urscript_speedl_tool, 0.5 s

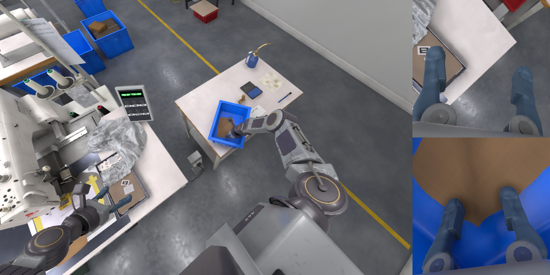R 161 864 365, -24 94 24, 71 0 70, 38. L -298 495 -12, 16 82 55, 95 2 -30, 72. Base. Camera 1647, 0 93 36, 100 0 0

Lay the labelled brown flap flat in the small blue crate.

speedl(in_tool([0.048, 0.020, -0.095, 0.00, 0.18, 0.00]), a=5) # right
rq_move(65) # right
speedl(in_tool([0.000, 0.000, 0.000, 0.00, 0.00, 0.00]), a=5) # left
rq_move(0) # left
set_base([0.000, 0.000, 0.000])
